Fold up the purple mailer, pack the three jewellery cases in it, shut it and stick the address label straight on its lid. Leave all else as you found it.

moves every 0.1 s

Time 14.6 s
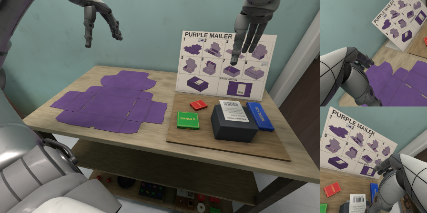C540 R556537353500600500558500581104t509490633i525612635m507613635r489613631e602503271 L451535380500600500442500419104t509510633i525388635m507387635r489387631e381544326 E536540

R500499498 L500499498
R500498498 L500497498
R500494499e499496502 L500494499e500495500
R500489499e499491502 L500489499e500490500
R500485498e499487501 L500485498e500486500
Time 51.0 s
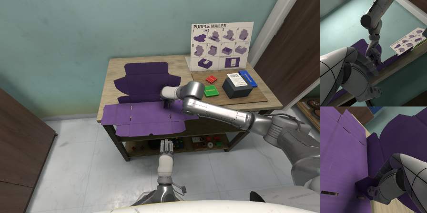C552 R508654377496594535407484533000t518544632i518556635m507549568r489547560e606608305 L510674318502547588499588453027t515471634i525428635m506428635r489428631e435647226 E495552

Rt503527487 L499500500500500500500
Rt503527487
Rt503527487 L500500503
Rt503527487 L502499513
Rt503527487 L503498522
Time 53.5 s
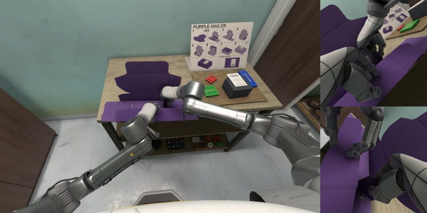C552 R508655378496593536407484533000t518546632i518558635m507549568r489547560e606608305 L492655353511592537472539412025t515471634i525428635m506431633r489432629e416641256 E495552

Rt503526487 L491517509m500495503r500495502
Rt503526487 L493517506496498501500i500499501m500493504r499493503
Rt503526487 Lm500492504
Rt503526487 Lm500491505r499491504
Rt503526487 Li499498501m500490505r499490504
Rt503526487 L493514503497498501500m499489505r499489504
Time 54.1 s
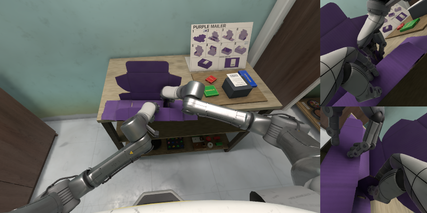C552 R508655379496593536407484533000t518546632i518558635m507549568r489547560e606608306 L492654354511592536472538412024t515471634i525429635m507432633r489432629e416640258 E495552

Rt503526487 L493506494501498499500i499497501m499488505r499488504
Rt503526487 L494498484504498497500m499489505r498488504
Rt503526487 L496494476506497497500i501500500
Rt503526487 L497493470507495498500r499497501e505507462
Rt503526487 L494497467506493498500m500503499e504506458
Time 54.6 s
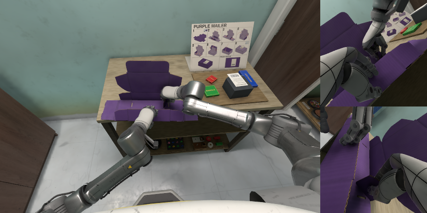C552 R508655377496594535407484533000t518545632i518558635m507549568r489547560e606608304 L490652343512588546477547415031t515471634i525427636m506420639r487420634e417643242 E495552

Rt503526487 L486502470504493498500i500501500m501507497r501502499
Rt503526487 L472507476503494499500m501508497r501505498
Rt503526487 L461508482502494499500r501507498
Rt503526487 L453507489502493499500m500502499e476491469
Rt503526487 L448505494502492500500
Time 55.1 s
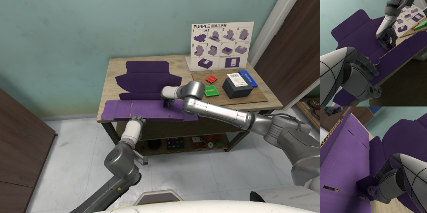C552 R508655377496594535407484533000t518546632i518558635m507549568r489547560e606608304 L474654332508585552488553416027t515471634i525428636m507428636r488426632e410642221 E495552

Rt503526487 L447504496501492500500
Rt503526487 L447503496501491500500
Rt503526487 L448503497501491501500e482489478
Rt503526487 L454503497501493501500e484489483
Rt503526487 L474502498501496500500e492494490
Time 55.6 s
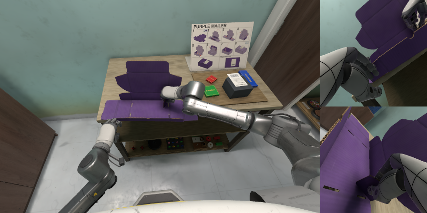C552 R508655377496594535407484533000t518545632i518557635m507549568r489547560e606608304 L446655330500584554500554416027t515471634i525428636m507428635r488427632e399635208 E495552

Rt503526487
Rt503526487
Rt503526487
Rt503526487
Rt503526487 Li500502500m500501500r500502499
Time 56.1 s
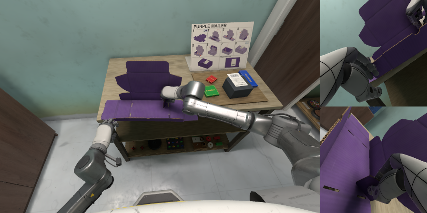C552 R508655377496594535407484533000t518545632i518557635m507549568r489547560e606608304 L444655330499584555501555416027t515471634i525428636m507428635r488427632e399635207 E495552

Rt503526487 L496500508500502500500t501496500i500506500m500504500r500505499
Rt503526487 L492501520500505500500m500505500r500506500
Rt503526487 L491500526499509500500t501495500
Rt503526487 L492497526496512501500t500497499i499503499m500501500
Rt503526487 L495494525494516501500t501490497i499506498m500502499e449468550
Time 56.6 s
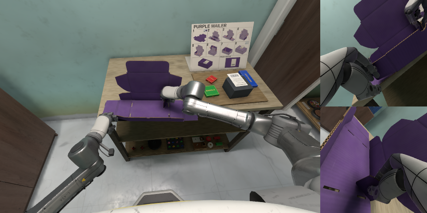C552 R508655377497594535407484533000t518545632i518557635m507549568r489547560e606608304 L441655340505585552490552415016t516466634i525434636m507434635r488433632e387631220 E495552

Rt503526487 L498492524491519502500t501486496i499508497m500504499
Rt503526487 L502492523490521503500t501489497m500503499
Rt503526487 L506493522491521503500t499507502i501494501m500497501
Rt503526487 L509495520493522502500t498510503i501493502
Rt503526487 L511497518495522502500m500495502
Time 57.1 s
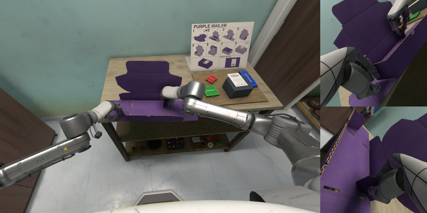C552 R509655377497594535407484533000t518545632i518557635m507549568r489547560e607608304 L444653353519593533452538421012t516463634i525436635m507434635r488433632e364605251 E495552

Rt503526487 L512499515497522501500i500497501m500499501
Rt503526487 L513501512500523499500
Rt503526487 L515503510502523497500i500498501
Rt503526487 L517505508503522495500i500498501
Rt503526487 L518506504503521494500
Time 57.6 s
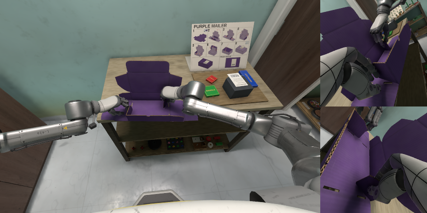C552 R509655377497594535407484533000t518545632i518557635m507549568r489547560e607608304 L452654359534591525426542448015t516465634i525434636m507433636r488433632e362586273 E495552

Rt503526487 L519506500503520494500
Rt503526487 L519505498502519496500
Rt503526487 L519504495500518498500i501499500
Rt503526487 L513502496499513500500
Rt503526487
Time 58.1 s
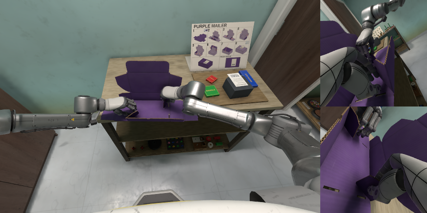C553 R508655377497594535407484533000t518545632i518557635m507549568r489547560e607608304 L461656357544588515416547473015t516465634i525433636m506433636r488433632e369578289 E495552

Rt503526487
Rt503526487
Rt503526487
Rt503526487
Rt503526487 L494499501500493500500
Rt503526487 L484497504500482501500i500501500
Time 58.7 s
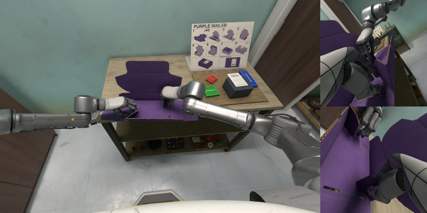C553 R508655377496594535407484533000t518545632i518557635m507549568r489547560e607608303 L460656357544588516417547469016t516465634i525433636m507433636r488433632e368578288 E495552

Rt503526487 L477494501498477503500
Rt503526487 L476492496497476505500i499501500
Rt503526487 L477492493496476506500
Rt503526487 L478493490496476506500
Rt503526487 L481495487497476504500e498531458
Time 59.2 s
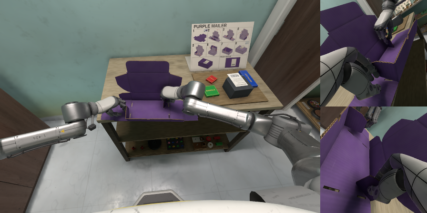C552 R509655377496594535407484533000t518545632i518557635m507549568r489547560e607608304 L447653356526593526435537433015t516465634i524434636m507433636r488433632e361591265 E495552

Rt503526487 L482497487499478502500
Rt503526487 L482498501502489499500
Rt503526487 L481500522506504496500
Rt503526487 L481502536507513494500
Rt503526487 L481502541508517492500
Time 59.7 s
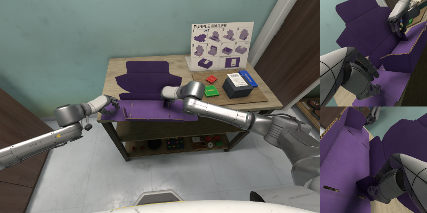C552 R509655377497594535407484533000t518545632i518557635m507549568r489547560e607608304 L437652362528590532443543430015t516465634i524434636m507433636r488433632e360594261 E495552

Rt503526487 L480500542508518492500
Rt503526487 L479499541508518493500
Rt503526487 L485499529506512496500
Rt503526487 L494499511502505498500
Rt503526487 L500499500
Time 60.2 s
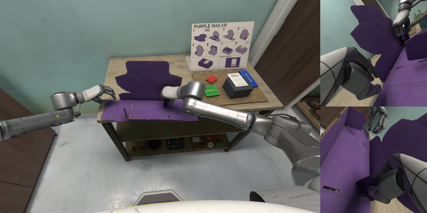C553 R509654376497594535407484533000t518545632i518557635m507549568r489547560e607608303 L429652378545583533433556451015t516465634i524434636m507433636r488433632e365584280 E495552

Rt503526487
Rt503526487
Rt503526487
Rt503526487 L501500500
Rt503526487
Rt503526487 L501500500
Rt503526487
Rt503526487
Rt503526487
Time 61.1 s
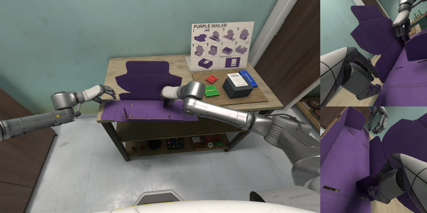C552 R509654377497594535407484533000t518545632i518557635m507549568r489547560e607608304 L430652378546583533433556451015t516465634i524434636m507433636r488433632e365584280 E495552

Rt503526487 L501500504
Rt503526487 L502501515
Rt503526487 L504502524
Rt503526487 L506502525
Rt503526487 L509502520
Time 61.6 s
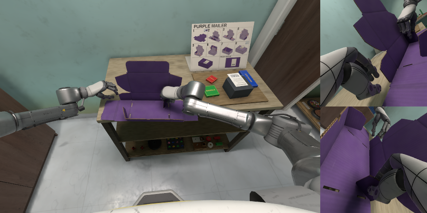C552 R508654377497594535407484533000t518545632i518557635m507549568r489547560e607608304 L431653388546583533433556451015t516465634i524434636m507433636r488433632e371585287 E495552

Rt503526487 L514503511
Rt503526487 L516502501
Rt503526487 L513501492500501501500
Rt503526487 L508501484500503501500
Rt503526487 L505501478500505500500
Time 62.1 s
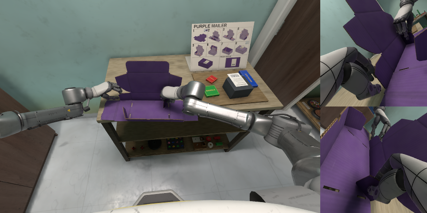C552 R509654377496594535407484533000t518545632i518557635m507549568r489547560e607608304 L438654385546583531431556453015t516465634i524434636m507433636r488433632e372586289 E495552

Rt503526487 L505501475500506500500
Rt503526487 L508501475500505500500i501500500
Rt503526487 L513500477
Rt503526487 L517500480499499501500
Rt503526487 L520499483498496502500
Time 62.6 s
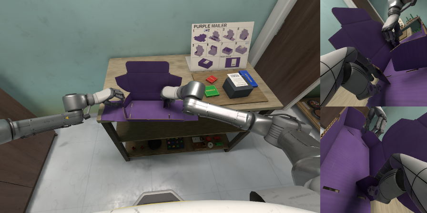C552 R509654377497594535407484533000t518545632i518557635m507549568r489547560e607608304 L444655373546584529429554455014t516465634i525436635m507433636r488433632e368586282 E495552

R501512495t503526487 L522499487498494503500i500499500
R500513494t503527487 L521500491498494503500
R500513494t503527487 L515500495499497502500i502492502
R501513494t503527487 L509500499500499501500i502489503
Rt503526487 Li502488503
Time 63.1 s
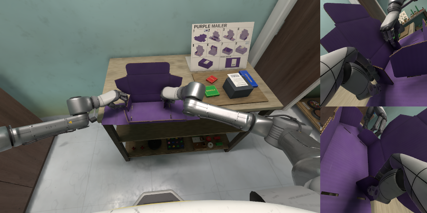C552 R509655376497593535407484533000t518545632i518557635m507549568r489547560e608609303 L449655370541586531431551449011t516465634i524442633m507433636r488433632e367590278 E495552

Rt503526487 Li502486503
Rt503526487 L505500500i503484503
Rt503526487 L501498498i503483504
Rt503526487 L490492493i503482504
Rt503526487 L478487489i503485503
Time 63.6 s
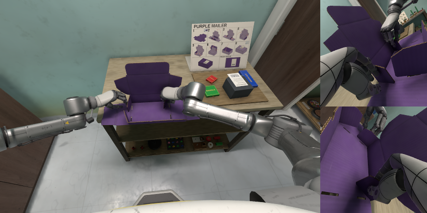C552 R509655376496593535407484533000t518545632i518557635m507549568r489547560e607609303 L446652368541586531431551449019t516465634i526426637m507433636r488433632e365589276 E495552

R500513495t503526487 L470485486i501494501
Rt503526487 L472488488i499507499
Rt503526487 L485494494i498510498
Rt503526487 L496498498i498509498
Rt503526487
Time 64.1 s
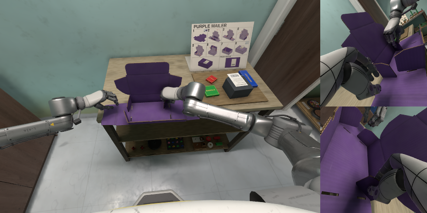C552 R509655376497593535407484533000t518545632i518557635m507549568r489547560e607609303 L436648364541586531431551449016t516465634i525433635m507433636r488433632e359582270 E495552

Rt503526487
Rt503526487 L503502501i500501500
Rt503526487 L512509502500499499500
Rt503526487 L519514502501498499500
Rt503526487 L522514501501497499500
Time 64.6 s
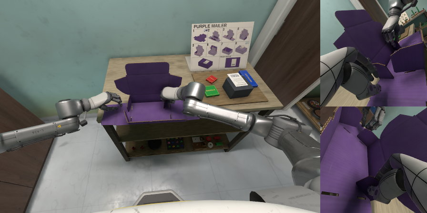C552 R509655376497593535407484533000t518545632i518557635m507549568r489547560e607609303 L442653365541585532432552448015t516465634i525434635m507433636r488433632e361587270 E495552

Rt503526487 L521511500501497499500
Rt503526487 L519506499500497500500
Rt503526487 L518501498500497501500
Rt503526487 L518499497499495502500
Rt503526487 L517500497499494502500i501494502
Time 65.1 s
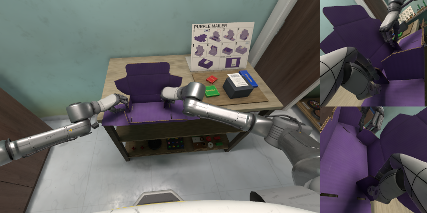C552 R509655376497593535407484533000t518545632i518557635m507549568r489547560e608609303 L451655365538586534435551443012t516465634i524441633m507433636r488433632e366597268 E495552

Rt503526487 L512500498499496501500i502491503
Rt503526487 Li502489503
Rt503526487 Li503487503
Rt503526487 L501499498i503486503
Rt503526487 L488494492500501501500i503484504
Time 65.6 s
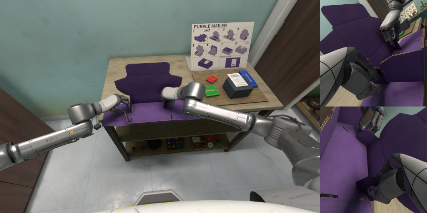C552 R509655376497593535407484533000t518545632i518557635m507549568r489547560e607609303 L451654363537586534437550441014t516465634i525437635m506434636r488433632e367600266 E495552

Rt503526487 L475487487501502500500i503485503
Rt503526487 L468485484501503500500i501496501
Rt503526487 L470488485500503500500i499505499
Rt503526487 L483494492i498508499
Rt503526487 Li498506499
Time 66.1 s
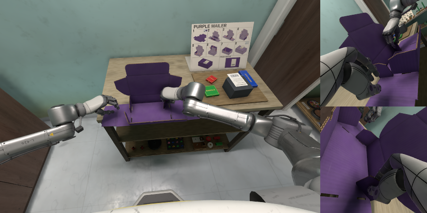C552 R509655376497593535407484533000t518545632i518557635m507549568r489547560e607609303 L439649357538586534435551443016t516465634i525432636m506434636r488433632e358589260 E495552

Rt503526487 Li499503499
Rt503526487
Rt503526487 L499499495499497501500t500503501i500498500m500497500r500497500
Rt503526487 L496498482494489505500t499506500i500494500m500494500r500494500
Rt503526487 L494496470491483507500t498509500i500491500m500491500r500491500
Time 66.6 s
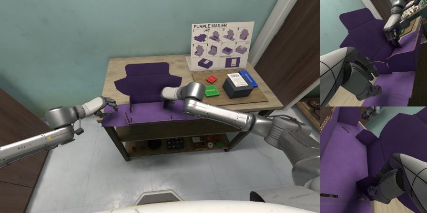C552 R509655376496593535407484533000t518545632i518557635m507549568r489547560e607609303 L437648352531590532440544434023t515469634i525430636m507430636r488429632e356589255 E495552

Rt503526487 L493496465492480507500t498511500i500489500m500490500r500489500
Rt503526487 L493498465494480506500t498511500i500489500m500489500r500489500
Rt503526487 L494500465499480503500t498511500i500489500m500489500r500489500
Rt503526487 L494503465505480500500t498511500i500489500m500489500r500489500e523543437
Rt503526487 L495505464511481497500t498512500i500489500m500489500r500489500e540552422
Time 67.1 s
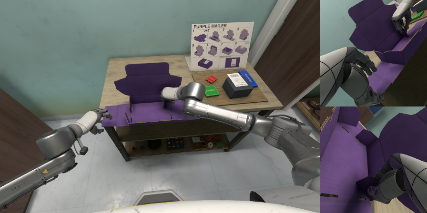C552 R508655376496594535407484533000t518545632i518557635m507549568r489547560e607609303 L433648333514591538467541415056t513485634i525413636m507413636r488412632e361605228 E495552

Rt503526487 L496507465516482496500t498512500i500489500m500489500r500489500e561557411
Rt503526487 L495511465518482495500t498511500i500489500m500489500r500489500
Rt503526487 L495514470518483495500t498511500i500489500m500489500r500489500
Rt503526487 L495520480517487496500t498511500i500489500m500489500r500489500
Rt503526487 L496527487516491496500t498511499i500491500m500489500r500489499
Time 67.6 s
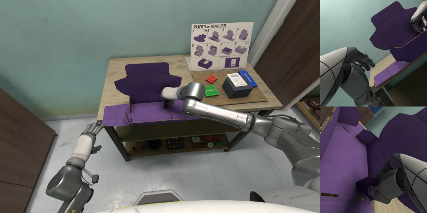C552 R508655376496593535407484533000t518545632i518557635m507549568r489547560e607609304 L430654320507573568495568427093t510504635i525394636m507395636r488394632e410631185 E495552

Rt503526487 L496533490517493496500t499508498i500492499m500490499r500491499
Rt503526487 L496538490520493495500i500495499e617512514
Rt503526487 L497533492518493495500e573505521
Rt503526487 L498517496510496497500e531502514
Rt503526487 Lt500501500e508501505
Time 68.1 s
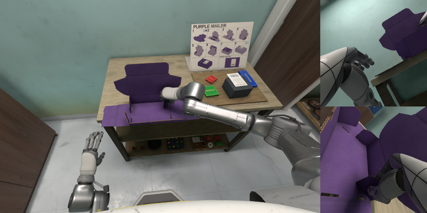C552 R508655376496593535407484533000t518545632i518557635m507549568r489547560e606609304 L428667317504551586505585448104t509510633i525388635m507387635r488387631e457637187 E495552

Rt503526487
Rt503526487
Rt503526487 L501501500
Rt503526487 L503503503498501500500
Rt503526487 L507505507494503500500
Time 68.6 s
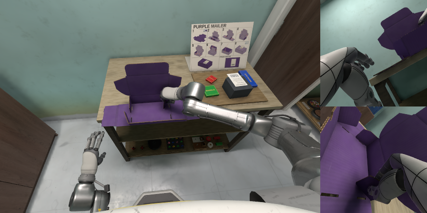C552 R508655376496593535407484533000t518545632i518557635m507549568r489547560e606609304 L429668318505554584505584446104t509510633i525388635m507387635r488387631e457637188 E495552

Rt503526487 L512509511490506500500e479503500
Rt503526487 L515512513486507500500e471504502
Rt503526487 L516514513484506502500e463504503
Rt503526487 L513515511483503504500e454503504
Rt503526487 L507514509484499506500e447501506
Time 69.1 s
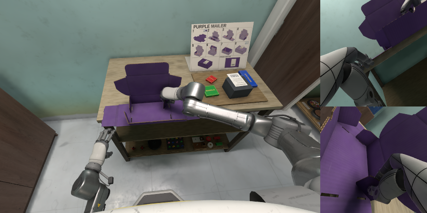C552 R508655376496593535407484533000t518545632i518557635m507549568r489547560e606609304 L437677324508576565497565424104t509510633i525388635m507387635r488387631e440639189 E495552

Rt503526487 L499511505487495508500e442498507
Rt503526487 L491507500492492508500e441493508
Rt503526487 L485503496498491506500e443489508
Rt503526487 L482500493503491504500e446486507
Rt503526487 L481496491508492502500e449483507
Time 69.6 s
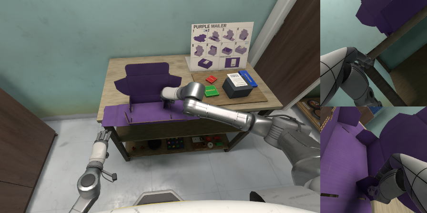C552 R508655376496593535407484533000t518545632i518557635m507549568r489547560e607609304 L430679322489579560503560420104t509510633i525388635m507387635r488387631e410635193 E495552

Rt503526487 L482492490512495500500e451481507
Rt503526487 L485489488514498498500e455480508
Rt503526487 L489487487514501496500e460479508
Rt503526487 L493486487514504495500
Rt503526487 L496487487513507495500
